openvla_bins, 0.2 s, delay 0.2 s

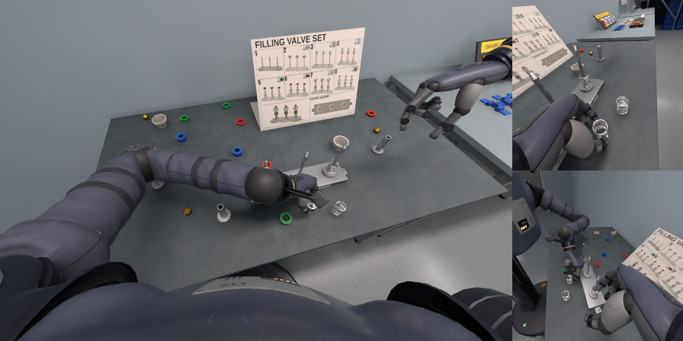R 351 -89 375, -18 84 51, -92 -33 22, 27, tips 15 18 124, 15 76 125, 7 43 74, -10 40 66, -21 39 60. L 156 97 500, 37 71 60, -55 69 -47, 13, tips 15 -27 124, 15 -67 125, 6 -44 70, -10 -40 62, -21 -39 56. Base. Camera 503, 0 -55 -83

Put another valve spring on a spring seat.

128 128 128 128 128 128 71 128 128 128 128 128 128 128 128 128 128 128 128 128 128 128 128 108 99 128 128 128 0 128 128 128 128 128 128 128 128 127 128 128 127 128 128 127 128 128 128
